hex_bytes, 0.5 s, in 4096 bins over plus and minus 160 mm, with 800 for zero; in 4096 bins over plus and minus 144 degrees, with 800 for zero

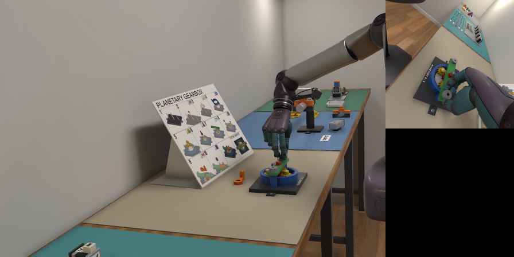R 247 390 1439, 1 100 1, -50 1 -86, 17, tips 14 29 124, 24 61 126, 6 61 125, -10 40 59, -21 39 54. Camera 467, -2 20 98, 100 8 0

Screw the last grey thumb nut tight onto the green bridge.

7FD8057FD801805B6DFA080080080080080080080080480E80180B7F27F98137E0
